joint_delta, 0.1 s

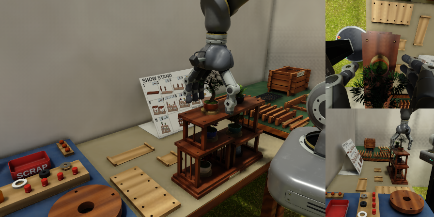R joints 24 -12 19 132 -13 66 -13, 393 -17 281, 4 0 -100, 97 -22 4, 115, tips 0 -71 176, 30 68 178, 0 68 178, -30 68 178. Torso joints 715. Base. Camera 61 625 524, 60 -72 -35, -78 -63 -3

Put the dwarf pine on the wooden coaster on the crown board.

R500499500499500502499501t500500500i500501500m500500500r500500500 B500500500
